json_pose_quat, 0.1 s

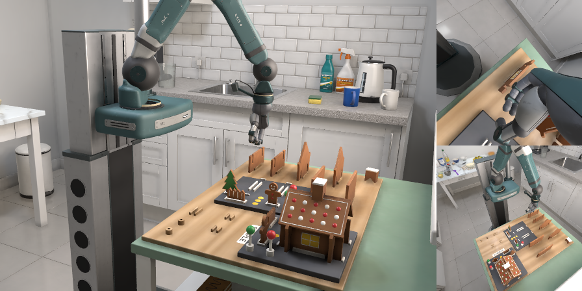R 385 133 109, 6 -60 -80, -10 79 -61, 9, tips 15 11 113, 19 34 105, 5 36 103. Base. Camera 886 -1111 489, -43 86 -28, 89 45 2
{"arm": {"position": [0.385, 0.133, 0.109], "rotation": [0.012, -0.055, 0.946, -0.319], "gripper": 0.009, "thumb": [0.015, 0.011, 0.113], "index": [0.019, 0.034, 0.105], "middle": [0.005, 0.036, 0.103]}, "base": [0.000, 0.000, 0.000]}

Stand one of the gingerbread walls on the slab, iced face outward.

{"arm": {"position": [0.373, 0.161, 0.108], "rotation": [0.087, -0.275, 0.907, -0.308], "middle": [0.006, 0.036, 0.102]}}
